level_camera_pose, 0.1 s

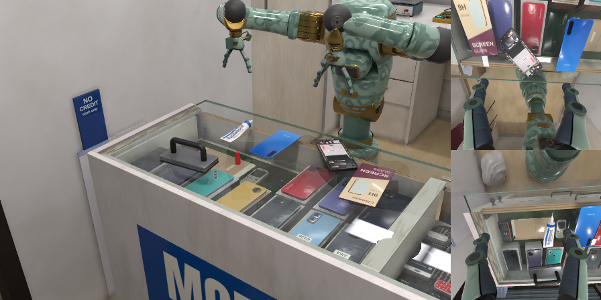R 14 488 1428, 0 100 0, 77 0 -63, 83, tips 0 -50 96, 0 49 97. L 252 456 1149, 0 100 0, -77 0 63, 83, tips 0 50 96, 0 -49 97. Camera 652, -2 48 88, 100 4 0
R503622607500600500577500437083t500500500i500500500 L563614537500600500423500563083t500500500i500500500

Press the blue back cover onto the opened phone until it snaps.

R503627607 L563619537
